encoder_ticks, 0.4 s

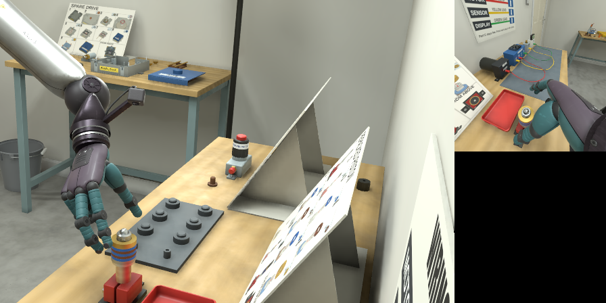R joints -25 36 -65 114 -23 44 145, 352 -328 140, 25 -47 -85, -87 -49 2, 96, tips 15 -12 123, 24 106 124, 6 106 125, -10 40 66, -21 39 60. Torso joints 663. Base. Camera -58 -939 536, 68 65 -34, 71 -70 8
1765,2454,1313,3349,1783,2547,3693,96,15,-12,123,24,106,124,6,106,125,-10,40,66,-21,39,60,663,0,0,2048

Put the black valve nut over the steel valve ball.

1764,2442,1312,3347,1773,2556,3695,96,15,-12,123,24,106,124,6,105,125,-10,40,66,-21,39,60,684,0,0,2048
